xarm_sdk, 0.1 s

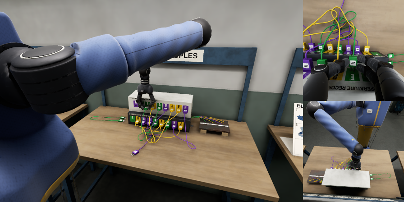R 821 -200 171, 5 1 -100, 0 100 1, 19, tips 0 -22 176, 15 19 178, -15 19 178. Base. Camera -222 -562 667, 88 27 -38, 29 -96 -2
arm.set_servo_cartesian([820.9, -199.9, 171.0, 179.3, 2.9, 179.8])
arm.set_gripper_position(104)
arm.move_thumb(0.0, -22.1, 175.9)
arm.move_index(15.2, 19.0, 177.8)
arm.move_middle(-15.2, 19.0, 177.6)
base.move(0.0, 0.0, 0.0)

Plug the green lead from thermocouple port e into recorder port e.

arm.set_servo_cartesian([826.5, -200.3, 170.8, 179.4, 2.9, 179.9])
arm.set_gripper_position(23)
arm.move_thumb(0.0, 0.9, 165.9)
arm.move_index(15.2, 0.8, 170.7)
arm.move_middle(-15.2, 1.6, 170.5)
